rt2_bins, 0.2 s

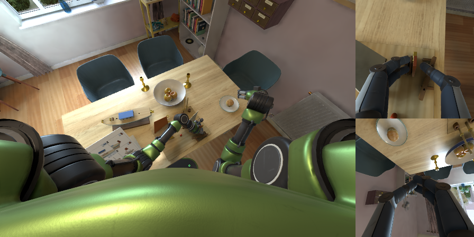R 516 -378 1155, 70 12 -71, -18 98 -1, 0, tips 0 -4 145, 12 5 146, -12 5 146. L 402 -172 874, 32 -50 -80, -84 -55 0, 20, tips 0 19 145, 12 -18 146, -12 -18 146. Base. Head 0 66. Camera 92 -2 1732, 41 0 -91, 0 -100 0

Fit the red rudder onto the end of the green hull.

0 128 128 128 128 128 128 255 128 128 128 128 128 128 128 128 128 128 127 127 128 128 128 213 128 128 128 128 128 128 128 128 128 128 128 128 128 128
